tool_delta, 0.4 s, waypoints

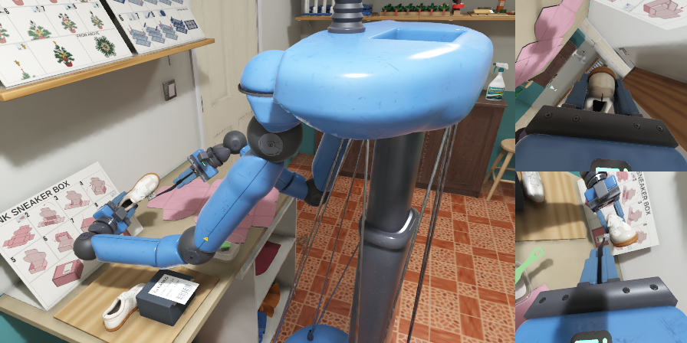R -271 551 1010, -83 53 -16, -55 -76 33, 9. L -445 609 995, 16 -1 99, -56 -83 8, 45. Base. Camera 807, -1 46 89, 100 3 0

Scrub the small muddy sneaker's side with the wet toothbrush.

R502509455499500500491 L500500500500500500490 B500500500
